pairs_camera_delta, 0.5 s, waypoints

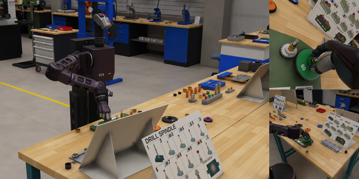R -160 183 1995, -3 96 29, 43 28 -86, 21, tips 12 25 105, 20 57 105, 6 59 105, -8 36 47, -18 35 42. Base. Camera 1671, 2 -96 -29

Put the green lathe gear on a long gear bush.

position x=+0 y=+9 z=+3 rotation rx=+0.0 ry=+0.0 rz=-0.1 grip=-15 thumb thumb_x=+4 thumb_y=+22 thumb_z=-8 index index_x=-2 index_y=-11 index_z=-3 middle middle_x=-1 middle_y=-12 middle_z=-5 ring ring_x=+0 ring_y=+0 ring_z=+0 little little_x=+0 little_y=+0 little_z=+0 | base forward=+0 left=+0 turn_left=+0.0
